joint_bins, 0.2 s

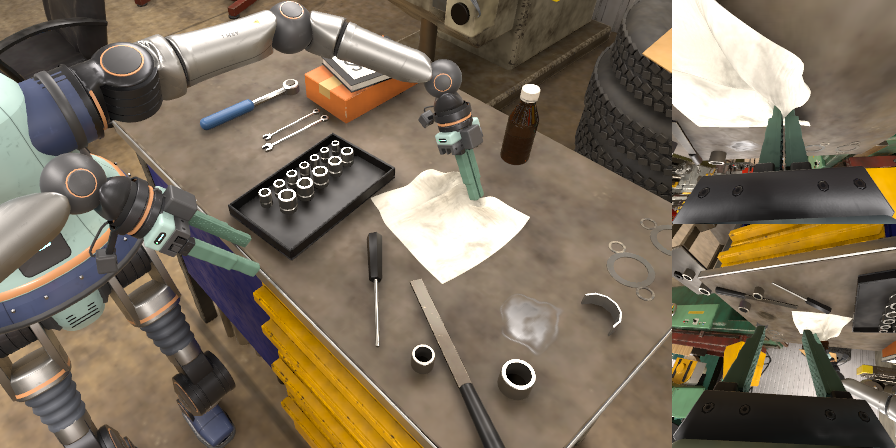R joints 95 0 -82 102 -115 64 -142, 383 207 1080, 35 62 -70, -92 38 -13, 50. L joints 72 88 -92 56 124 -50 -44, 406 692 888, 50 -2 -87, -1 100 -2, 2. Torso joints 348. Camera 843 4 1651, -53 42 -73, 65 76 -4

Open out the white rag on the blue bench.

128 128 128 129 128 128 128 159 133 144 133 171 83 139 163 0 128
